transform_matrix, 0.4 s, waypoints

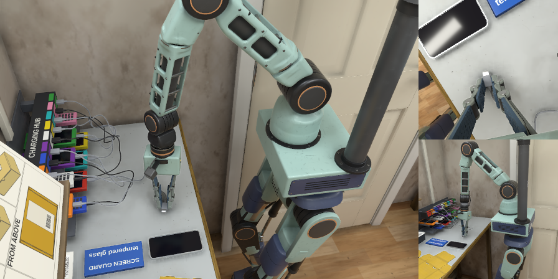R 392 18 28, 3 14 -99, 98 -20 0, 16. Base. Camera 416 746 929, -15 -73 -67, -98 17 3
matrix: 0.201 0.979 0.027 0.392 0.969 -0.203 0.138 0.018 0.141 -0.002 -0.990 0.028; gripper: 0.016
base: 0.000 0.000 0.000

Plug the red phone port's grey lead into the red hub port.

matrix: 0.602 0.794 0.085 0.437 0.786 -0.608 0.112 0.024 0.140 -0.001 -0.990 0.156; gripper: 0.000
